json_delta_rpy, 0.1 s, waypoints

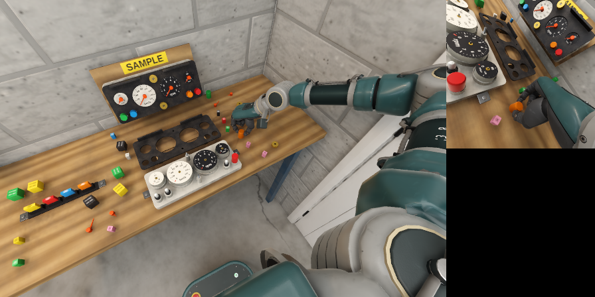R 515 -297 33, 0 -1 -100, 78 62 -1, 8, tips 15 29 124, 16 61 125, 7 44 70, -10 40 62, -21 40 56. Base. Camera 118 -36 599, 52 -24 -82, -43 -90 0

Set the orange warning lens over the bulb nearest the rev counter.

{"arm": {"position": {"x": -22.7, "y": 21.8, "z": 67.6}, "rotation": {"roll": 0.4, "pitch": -0.3, "yaw": 0.5}, "grip": 0.00, "thumb": {"thumb_x": 0.8, "thumb_y": 11.2, "thumb_z": -3.0}, "index": {"index_x": 1.7, "index_y": -11.9, "index_z": -3.8}, "middle": {"middle_x": 0.0, "middle_y": 0.0, "middle_z": -4.4}, "ring": {"ring_x": 0.1, "ring_y": 0.8, "ring_z": -4.3}, "little": {"little_x": -0.3, "little_y": 0.6, "little_z": -3.6}}, "base": {"forward": 0.3, "left": 0.7, "turn_left": 0.0}}
